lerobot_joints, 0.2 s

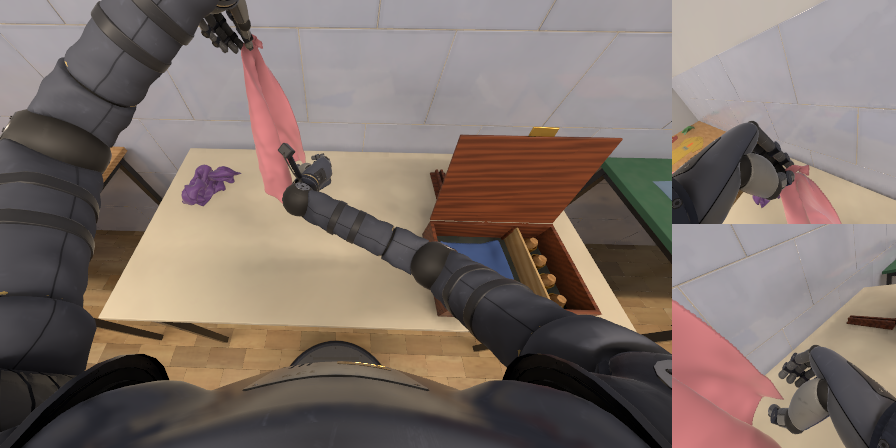R joints 43 -2 -66 77 -26 -78 147, 649 85 215, 73 46 -50, 53 -85 0, 39, tips 15 20 124, 21 74 125, 4 75 125, -13 76 122, -28 78 109. L joints 86 27 -57 93 29 -107 90, 667 176 517, 43 -10 -90, -66 -72 -24, 0, tips 13 -35 124, 19 -50 125, 2 -48 125, -12 -47 122, -28 -49 109. Torso joints 809. Base. Head 0 57. Camera 120 0 707, 54 0 -84, 0 -100 0
{"right_j1.pos": 43.1, "right_j2.pos": -2.2, "right_j3.pos": -65.7, "right_j4.pos": 76.8, "right_j5.pos": -25.7, "right_j6.pos": -78.1, "right_j7.pos": 146.9, "right_grip.pos": 41, "right_thumb_x.pos": 15.0, "right_thumb_y.pos": 20.2, "right_thumb_z.pos": 124.0, "right_index_x.pos": 20.7, "right_index_y.pos": 74.1, "right_index_z.pos": 125.4, "right_middle_x.pos": 3.6, "right_middle_y.pos": 75.0, "right_middle_z.pos": 125.2, "right_ring_x.pos": -12.7, "right_ring_y.pos": 75.8, "right_ring_z.pos": 121.9, "right_little_x.pos": -27.9, "right_little_y.pos": 77.7, "right_little_z.pos": 109.3, "left_j1.pos": 86.1, "left_j2.pos": 26.9, "left_j3.pos": -56.7, "left_j4.pos": 92.8, "left_j5.pos": 28.5, "left_j6.pos": -107.4, "left_j7.pos": 90.3, "left_grip.pos": 0, "left_thumb_x.pos": 13.0, "left_thumb_y.pos": -35.1, "left_thumb_z.pos": 124.0, "left_index_x.pos": 19.4, "left_index_y.pos": -49.5, "left_index_z.pos": 125.3, "left_middle_x.pos": 2.1, "left_middle_y.pos": -47.6, "left_middle_z.pos": 125.4, "left_ring_x.pos": -12.3, "left_ring_y.pos": -47.3, "left_ring_z.pos": 121.6, "left_little_x.pos": -28.0, "left_little_y.pos": -49.4, "left_little_z.pos": 109.0, "t1.pos": 809.5, "forward.pos": 0.0, "left.pos": 0.0, "turn_left.pos": 0.0, "pan.pos": 0.0, "tilt.pos": 57.2}

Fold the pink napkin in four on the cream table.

{"right_j1.pos": 46.9, "right_j2.pos": -3.4, "right_j3.pos": -69.0, "right_j4.pos": 71.7, "right_j5.pos": -22.6, "right_j6.pos": -76.9, "right_j7.pos": 150.2, "right_grip.pos": 41, "right_thumb_x.pos": 15.0, "right_thumb_y.pos": 19.3, "right_thumb_z.pos": 124.0, "right_index_x.pos": 20.7, "right_index_y.pos": 75.0, "right_index_z.pos": 125.4, "right_middle_x.pos": 3.6, "right_middle_y.pos": 74.8, "right_middle_z.pos": 125.2, "right_ring_x.pos": -12.7, "right_ring_y.pos": 75.7, "right_ring_z.pos": 121.9, "right_little_x.pos": -27.8, "right_little_y.pos": 77.7, "right_little_z.pos": 109.3, "left_j1.pos": 86.0, "left_j2.pos": 26.9, "left_j3.pos": -56.7, "left_j4.pos": 93.0, "left_j5.pos": 28.5, "left_j6.pos": -107.4, "left_j7.pos": 90.4, "left_grip.pos": 0, "left_thumb_x.pos": 17.8, "left_thumb_y.pos": -63.6, "left_thumb_z.pos": 111.9, "left_index_x.pos": 19.4, "left_index_y.pos": -34.2, "left_index_z.pos": 118.2, "left_middle_x.pos": 4.5, "left_middle_y.pos": -38.9, "left_middle_z.pos": 120.5, "left_ring_x.pos": -12.3, "left_ring_y.pos": -47.3, "left_ring_z.pos": 121.6, "left_little_x.pos": -27.9, "left_little_y.pos": -49.4, "left_little_z.pos": 109.0, "t1.pos": 810.4, "forward.pos": 0.0, "left.pos": 0.0, "turn_left.pos": 0.0, "pan.pos": 0.0, "tilt.pos": 57.3}
